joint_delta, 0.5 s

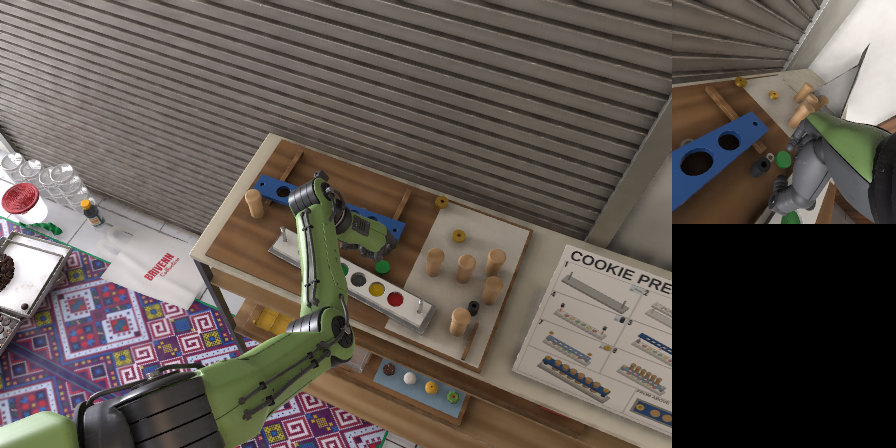R joints 20 38 66 -100 102, 418 -568 53, 0 1 -100, -51 -86 -1, 24, tips 16 19 106, 16 74 108, 6 43 74, -10 40 66. Torso joints 802. Base. Camera -171 -308 1210, 50 -17 -85, -38 -92 -4

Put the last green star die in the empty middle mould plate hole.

R626502259481549500t500500500i500500500m500500500r500500500
